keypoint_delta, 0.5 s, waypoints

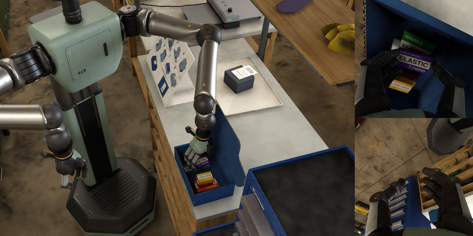R -374 1045 714, 0 100 1, 22 -1 98, 37, tips 0 -28 145, 23 26 146, 0 26 147, -23 27 147. L 85 1171 894, -5 100 -3, 82 6 57, 70, tips 0 47 145, 23 -38 146, 0 -41 147, -23 -32 146. Base. Camera 1225, 0 72 70, 100 1 0

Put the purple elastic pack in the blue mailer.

R499499500502501505500501496t500500500i500501500m500500500r500500500 L495500511490498494514502510t500493500i500504500m500509499r500500500 B500500500
